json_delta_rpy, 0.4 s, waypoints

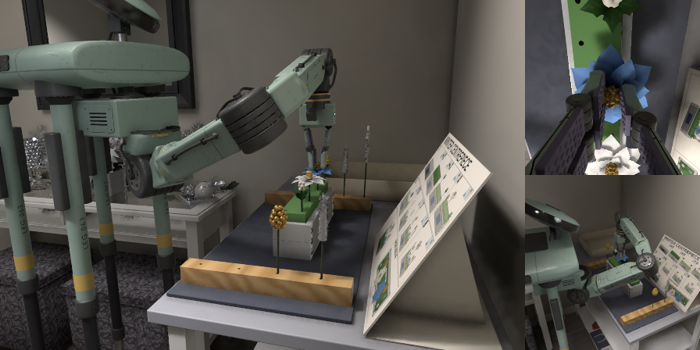R 543 257 184, 1 -1 -100, 99 16 1, 13. Base. Camera 899 -707 383, -46 86 -22, 88 47 -3

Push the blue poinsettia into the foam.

{"arm": {"position": {"x": 0.0, "y": 0.0, "z": -3.9}, "rotation": {"roll": -0.5, "pitch": 0.1, "yaw": 0.0}, "grip": 0.28}, "base": {"forward": -0.2, "left": 0.0, "turn_left": 0.0}}
